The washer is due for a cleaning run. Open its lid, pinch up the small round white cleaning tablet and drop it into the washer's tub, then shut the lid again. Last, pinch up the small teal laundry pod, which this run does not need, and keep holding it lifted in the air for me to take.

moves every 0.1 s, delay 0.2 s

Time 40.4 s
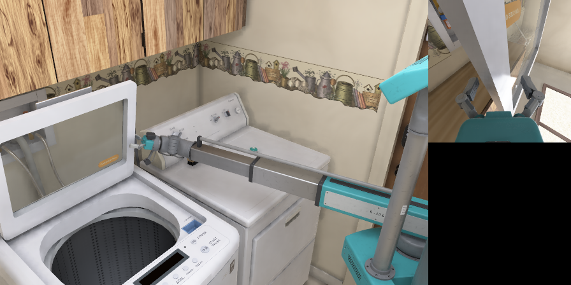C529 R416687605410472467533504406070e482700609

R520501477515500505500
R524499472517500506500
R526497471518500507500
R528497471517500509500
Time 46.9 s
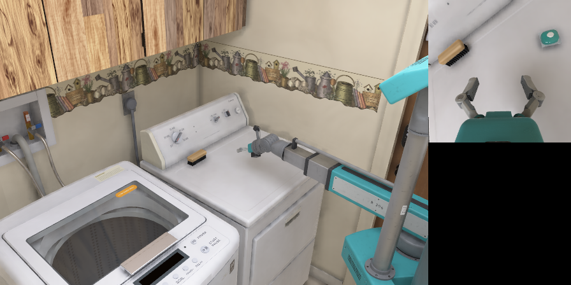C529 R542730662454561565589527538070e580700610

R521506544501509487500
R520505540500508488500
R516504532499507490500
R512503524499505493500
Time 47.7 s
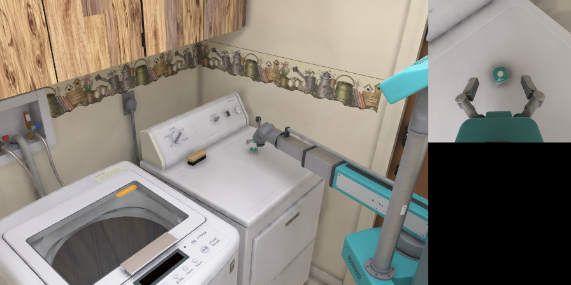C529 R555734691485569571598500520070e577700635

hold
hold
hold
R499500500
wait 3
R499505505496494499494
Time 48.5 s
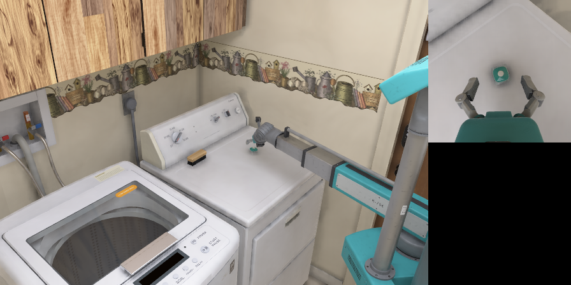C529 R555734691486569571598500520070e576700635

R499510510492489498500
R499515510488489497500
R499517505485492496500
R499516502484495495500
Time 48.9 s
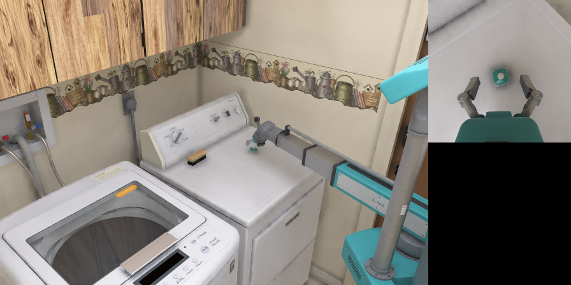C529 R555737693480574564596500530065e578700640

R501514501485498495500
R501511500488499496500
R500508500491499497500
R500504500495500498500
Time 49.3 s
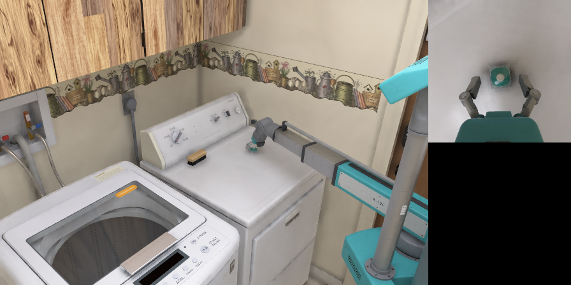C529 R555743694483588544593500536064e576700650

hold
hold
R500499499500500500461
hold
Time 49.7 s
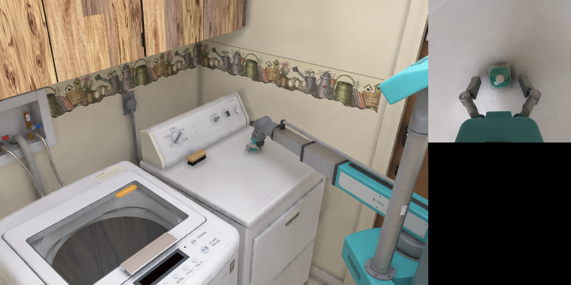C529 R555745694485591539593500536064e575700654

hold
hold
hold
hold
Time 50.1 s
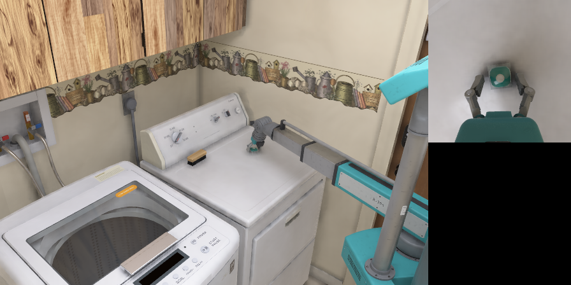C529 R555745694485591539593500536053e575700654

hold
hold
hold
hold
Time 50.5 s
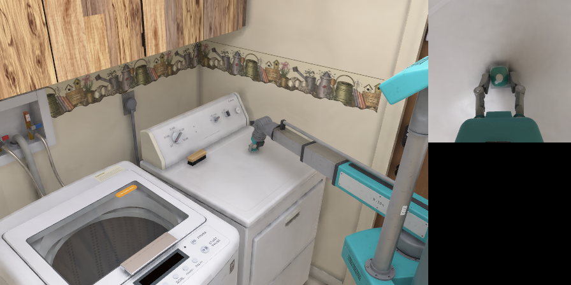C529 R555745694485591539593500536033e575700654

hold
R500500501499500500494
R500497501e500496501
R500491501e500490501
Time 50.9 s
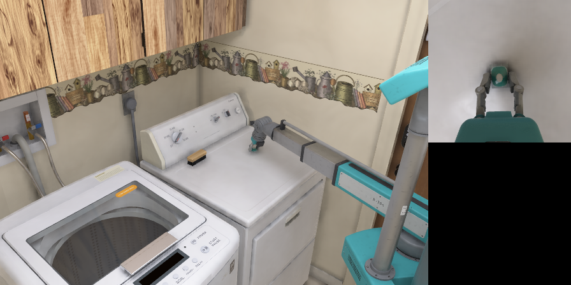C529 R555745694485591539593500536029e575700654

R500483500e500484500
R500477499e500479499
R500473499e500478497
R500470500e501478496
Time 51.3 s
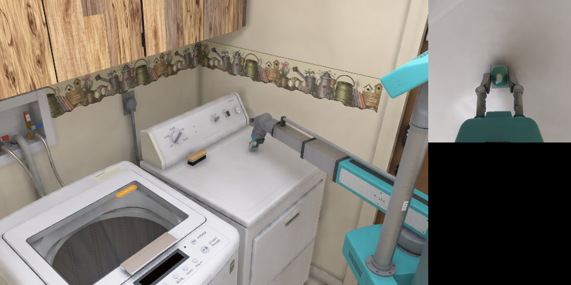C529 R555741694485591538593500536028e575696654

R500472500e500478498
R500472500e500478499
R500472500e500478499
R500473500e500478499
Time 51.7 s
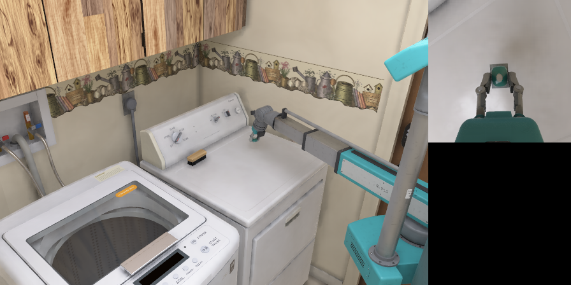C529 R555729694484590540593500536028e575686654

R500473500e500478500
R500472500e500478499
R500472500e500478499
R500473500e500478499
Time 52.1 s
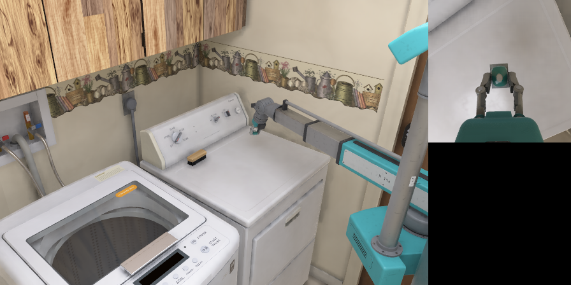C529 R555719694484590540593500536028e575676654

R500475500e500478500
R500479500e499478502
R500486500e499486501
hold
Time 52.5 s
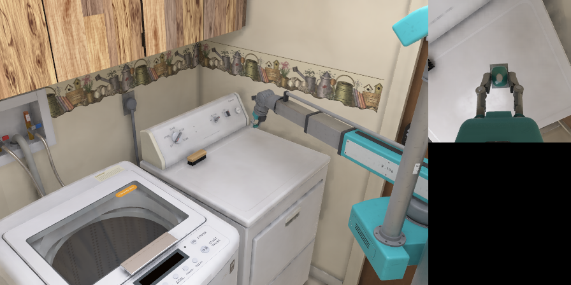C529 R554710694484591539593500536028e575666654

hold
hold
hold
hold
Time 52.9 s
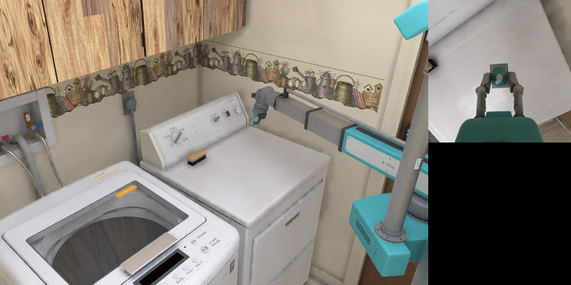C529 R554707694485591538593500536028e575663654

hold
hold
hold
hold
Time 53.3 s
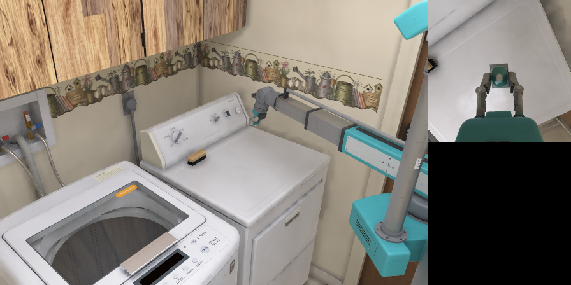C529 R554707694485591539593500536028e575663654

hold
hold
hold
hold
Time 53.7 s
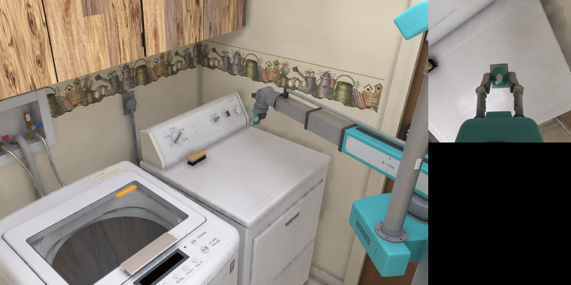C529 R554707694485591539593500536028e575663654

hold
hold
hold
hold
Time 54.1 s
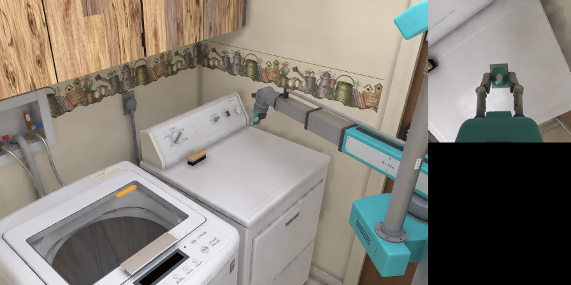C529 R554707694485591539593500536028e575663654

done
